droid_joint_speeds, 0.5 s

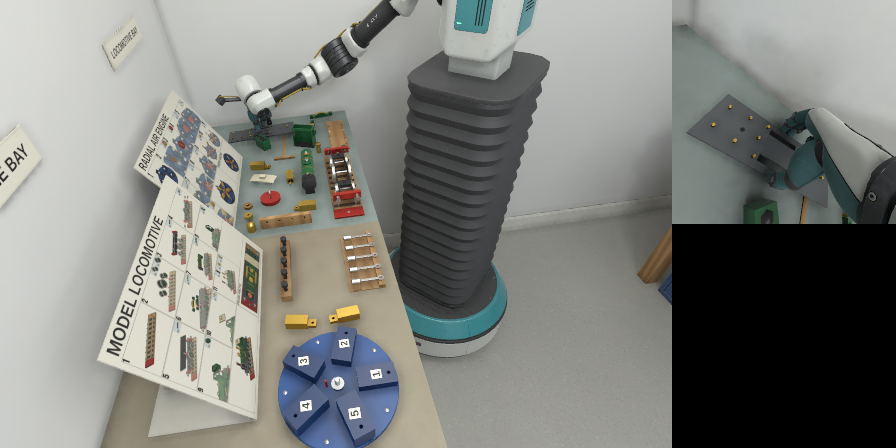R joints 10 46 59 13 -95 113, 260 -683 872, -4 3 -100, -70 -72 0, 67, tips 15 7 124, 23 89 125, 6 89 125, -10 40 64, -21 39 58. Torso joints 449. Base. Camera 1053 397 1553, -54 -50 -67, -63 77 -8

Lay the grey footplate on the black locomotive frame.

[0.00, 0.00, 0.00, 0.00, 0.00, 0.00, 0.51, 0.002, 0.033, -0.002, -0.002, -0.021, 0.000, 0.000, -0.019, -0.002, 0.000, 0.003, -0.010, -0.001, 0.004, -0.009, 0.000, 0.000, 0.000, 0.000]
